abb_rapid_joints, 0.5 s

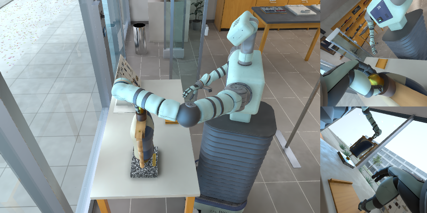R joints -16 59 -26 115 -29 21 53, 314 -216 121, 41 49 -77, 49 59 64, 64, tips 13 1 105, 20 78 105, 5 78 105. L joints 92 80 -80 79 -73 108 62, 467 319 420, 0 0 -100, 22 98 0, 19, tips 14 -23 104, 20 -56 106, 5 -54 105. Torso joints 306. Base. Camera 150 1110 1142, 21 -74 -64, -97 -26 -1
T_ROB_R: MoveAbsJ [-15.6,58.8,-25.7,115.4,-28.7,21.3,53.0], vmax, fine, tool0;
T_ROB_R: g_MoveTo 64.2;
T_ROB_R: Set_thumb [13.0,0.8,104.6];
T_ROB_R: Set_index [20.1,77.6,105.2];
T_ROB_R: Set_middle [5.2,77.6,105.4];
T_ROB_L: MoveAbsJ [91.8,79.8,-80.0,78.6,-73.4,107.7,62.0], vmax, fine, tool0;
T_ROB_L: g_MoveTo 19.0;
T_ROB_L: Set_thumb [13.7,-23.0,104.4];
T_ROB_L: Set_index [20.3,-55.5,105.7];
T_ROB_L: Set_middle [4.7,-53.6,104.9];
Set_torso [305.9];
Set_base [0.0,0.0,0.0];

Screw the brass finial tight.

T_ROB_R: MoveAbsJ [-15.7,58.7,-25.7,115.3,-28.7,21.5,52.8], vmax, fine, tool0;
T_ROB_R: g_MoveTo 64.5;
T_ROB_R: Set_thumb [13.1,0.7,104.6];
T_ROB_R: Set_index [20.1,77.8,105.2];
T_ROB_R: Set_middle [5.2,78.2,105.4];
T_ROB_L: MoveAbsJ [109.0,61.7,-107.7,63.2,-102.0,151.6,-25.0], vmax, fine, tool0;
T_ROB_L: g_MoveTo 4.4;
T_ROB_L: Set_thumb [13.9,-39.9,99.4];
T_ROB_L: Set_index [18.9,-45.2,102.8];
T_ROB_L: Set_middle [4.6,-47.5,102.9];
